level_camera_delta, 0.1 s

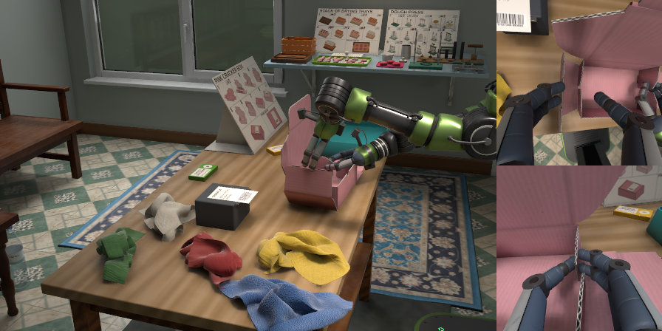R 239 642 1604, -85 41 34, 37 0 93, 0, tips 0 -9 144, 12 5 146, -12 4 144. L 163 537 1388, -27 93 25, 44 -11 89, 45, tips 0 31 145, 12 -29 146, -12 -34 146. Base. Camera 1466, -1 37 93, 100 2 0

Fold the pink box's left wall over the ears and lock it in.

R499505497501501503500t500530480i500475487m500480489 L470492461511503502499t500501500i500500500m500504501 B500500500
